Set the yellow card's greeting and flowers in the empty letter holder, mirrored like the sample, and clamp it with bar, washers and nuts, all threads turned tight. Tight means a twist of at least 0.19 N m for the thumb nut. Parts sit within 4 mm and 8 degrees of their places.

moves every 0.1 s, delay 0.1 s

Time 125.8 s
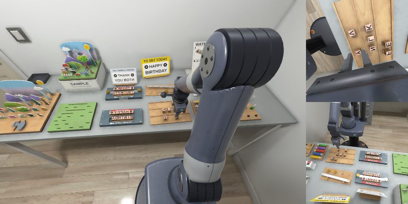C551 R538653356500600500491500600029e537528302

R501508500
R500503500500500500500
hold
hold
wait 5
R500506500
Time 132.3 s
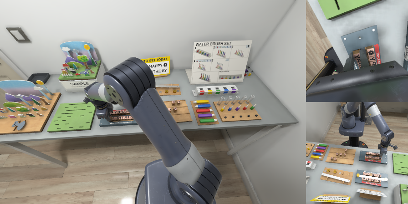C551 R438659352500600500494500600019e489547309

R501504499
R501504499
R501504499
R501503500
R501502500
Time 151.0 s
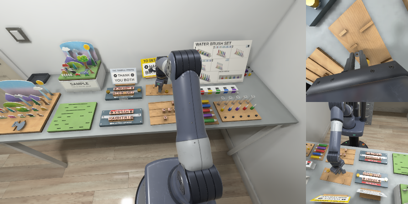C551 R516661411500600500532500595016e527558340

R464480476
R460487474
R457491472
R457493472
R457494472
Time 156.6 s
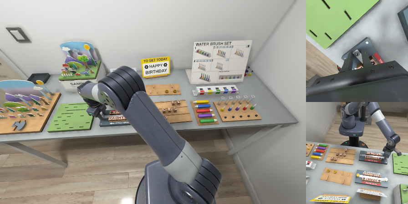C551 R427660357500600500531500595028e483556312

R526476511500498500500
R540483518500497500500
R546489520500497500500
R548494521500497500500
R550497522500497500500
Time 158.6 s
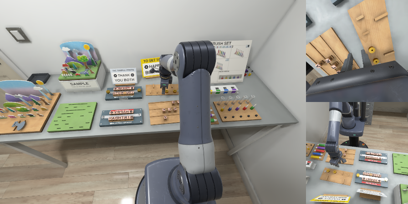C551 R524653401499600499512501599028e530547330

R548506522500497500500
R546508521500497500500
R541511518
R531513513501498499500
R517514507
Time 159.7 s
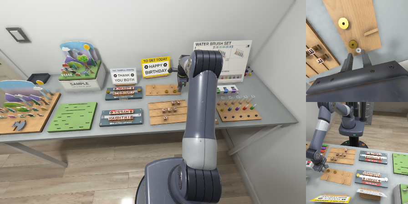C551 R551662414500600500505500600028e544559341

hold
R499500499
hold
R500499499
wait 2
R500503501500494500500
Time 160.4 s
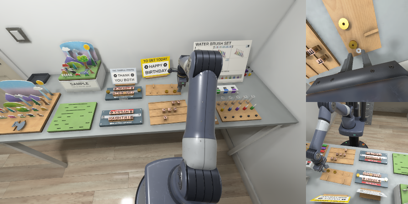C551 R551662414500600500505500600028e544559341

R500506503500489500500
R500509502500490500500
R500509500
R500508499
R500505500
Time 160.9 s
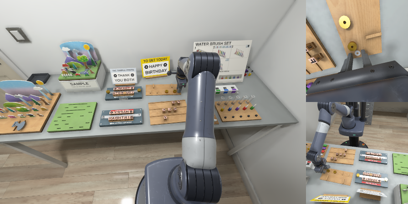C551 R551666415500600500493500600028e544562343

hold
hold
hold
R500500499501499500472
hold
R500500499500500500500
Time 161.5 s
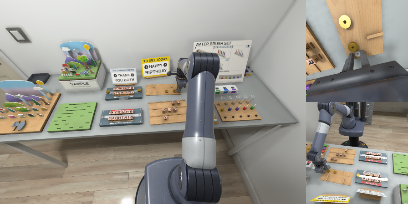C551 R551667415500600500492500600017e544562343

hold
hold
hold
R500487499
R498474497
R486469487
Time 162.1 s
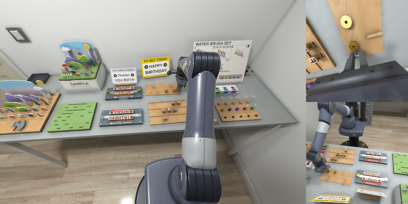C551 R550663415500600500493500600016e544561343

R473474476
R464480469500499500500
R460487466
R458491464
R458493464499499500500
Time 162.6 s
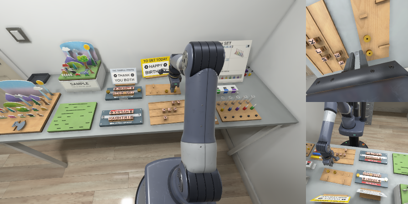C551 R533653401500600501492499600016e537547331

R458494464
R458495464500499501500
R458496464500499501500
R458497464
R459499465
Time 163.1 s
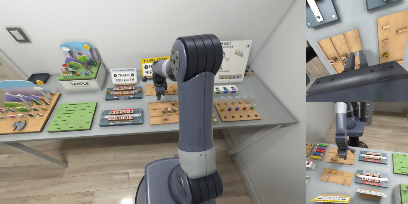C551 R510650382500600500490500600016e526538319

R459500465500499500500
R459502465
R460504466499499501500
R466509472
R475514479
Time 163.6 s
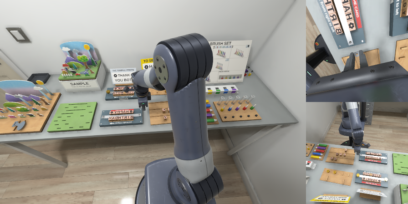C551 R487652364500600500489500599016e517534309

R487515488
R496513495
R500508499
hold
hold
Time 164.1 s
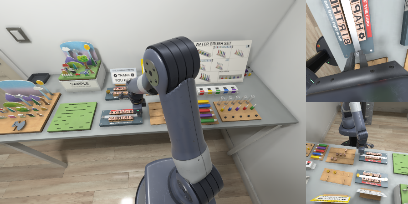C551 R481658359500600500489500599016e512536310

hold
hold
hold
R502499500
hold
R501499500
R501499500
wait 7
R500500501
R500501502
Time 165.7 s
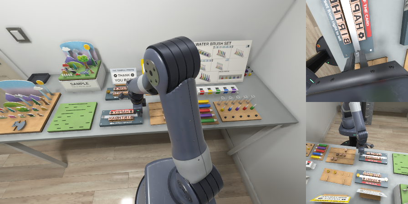C551 R482658360500600500489500599016e512536310

R501503501
R501504500
R501505500
R501505500
R501504499
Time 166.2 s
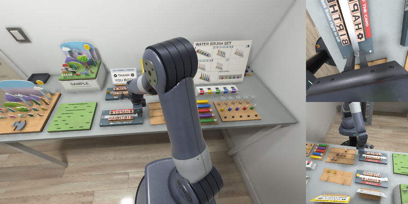C551 R481660360500600500489500599016e511538312

R501504499
hold
hold
hold
R501500500500500500512
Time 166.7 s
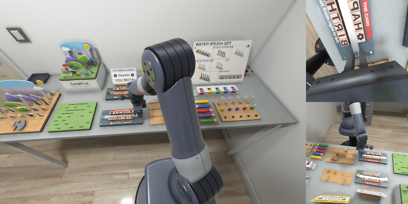C551 R482662360500600500489500599016e510538313

hold
hold
R500499499
R501493499501499500500
R501481500
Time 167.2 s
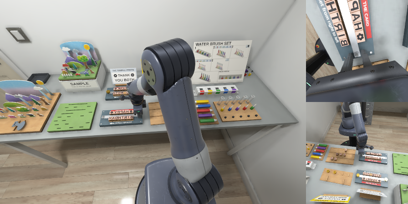C551 R481662360500600500489500599028e510539313

R504474503500493500510
R510477510500481500500
R515483515500471500500
R517489517500467500500
R518494518500466500500
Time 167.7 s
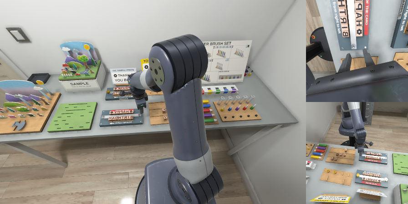C551 R485652364500600500464500593038e515535309

R517496518500466500500
R517497518500466500500
R517497518500466500500
R517498518500466500500
R517498518500466500500
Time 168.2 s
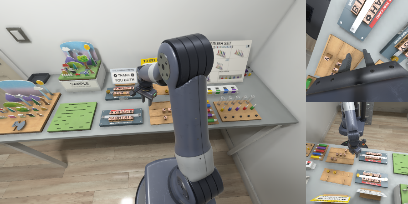C551 R494649374500600500415500553038e519536314

R517499518501466499500
R517499518501465500500
R517499518500466500500
R517500517500467500500
R517501517500466500500
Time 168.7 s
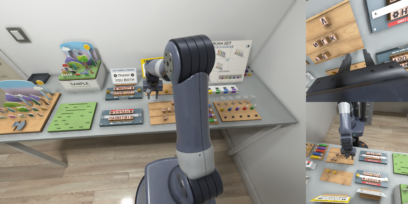C551 R503649385500600500400500490038e523539319

R516500518501466500500
R517501518501466500500
R517501518500466500500
R517501518500466499500
R517502518501465499500
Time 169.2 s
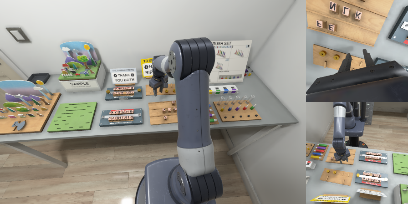C551 R512650394499600500426499433038e526543325

R517502518501465500500
R517503518500466500500
R517504517500467500500
R517504517501466500500
R517506518501466500500
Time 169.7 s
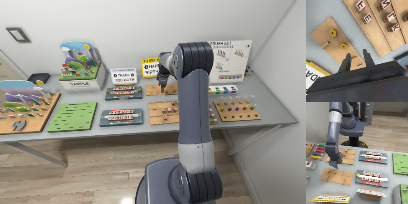C551 R522652404500600500481500402038e530549332

R516510517500467500500
R513513514500473500500
R508514507500485500500
R503511502501494500500
R501505500501498500500
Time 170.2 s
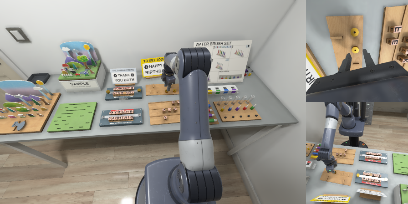C551 R529658412500600499531499405038e533556339

hold
hold
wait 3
R499499499
hold
hold
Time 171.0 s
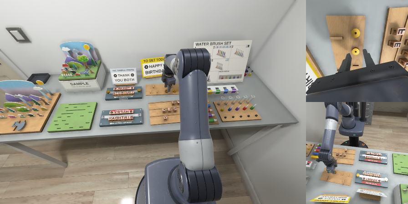C551 R529659413500600500533500406038e533557339

hold
R500506501
R499513503
R499514502
R500511500
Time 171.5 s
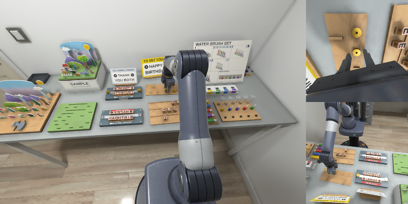C551 R528663413500600500533500406038e533559341

R501507499
R501504499
hold
hold
R500499500500500500462
hold
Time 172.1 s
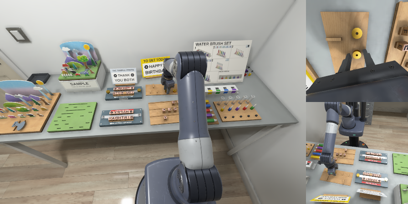C551 R528666413500600500533500406038e533561342

hold
hold
hold
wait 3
R500487499
R498475497500499500500
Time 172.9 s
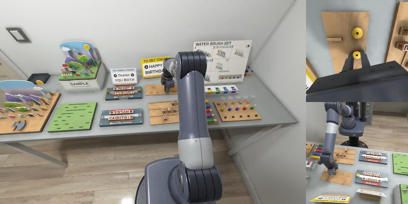C551 R528666414500600500533500406023e533561342

R486471491500493500500
R473475483500486500500
R463481478500480500500
R459487475500478500500
R457491474500477500500
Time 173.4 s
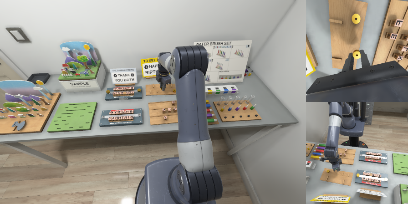C551 R518654408500600500550500414023e528552335

R455492473500477500500
R456494473500477501500
R456495473500476501500
R456495473500477500500
R455495473500477500500
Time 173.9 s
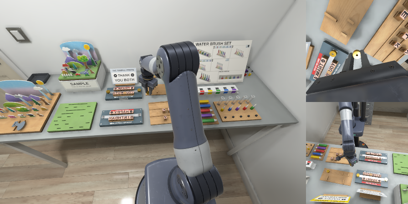C551 R493650394500600501582500443023e517546326

R456496473499476500500
R457496474499477500500
R456497474500477501500
R457498474500477501500
R456498473500476501500
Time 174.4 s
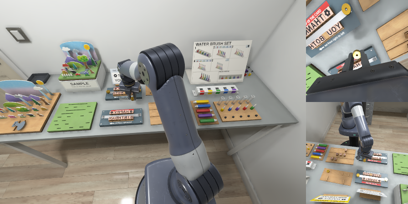C551 R469649380500600500599500484023e506544319

R456499474500477500500
R456500474500477500500
R456501474500477501500
R457502474500477501500
R459504475500478500500
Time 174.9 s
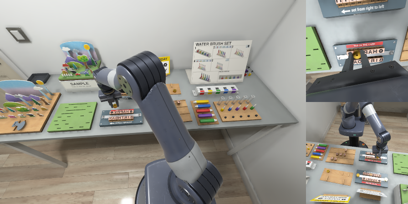C551 R443649366500600500596500529023e494547313

R465508479500481500500
R475512485500486501500
R487514492500493501500
R496512497
R501507499
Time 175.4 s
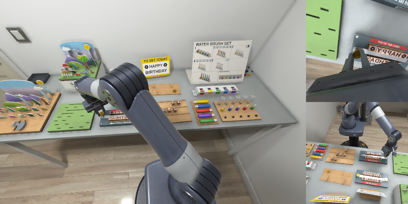C551 R427654357500600500583500556023e485553310

hold
R501499500500500500500
hold
hold
hold
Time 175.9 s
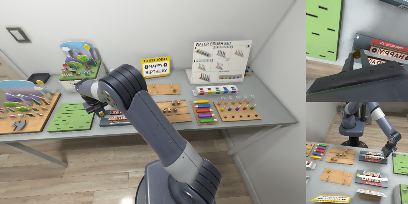C551 R427656357500600500583500556023e484553311

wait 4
R501501499
R501502499
R501503499
R501502499
R501502499
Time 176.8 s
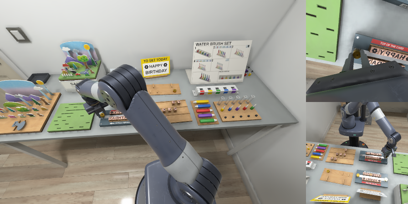C551 R427658357500600500583500556023e484554311

R501502499
R501503500
R501503500
R501503500
R501502499
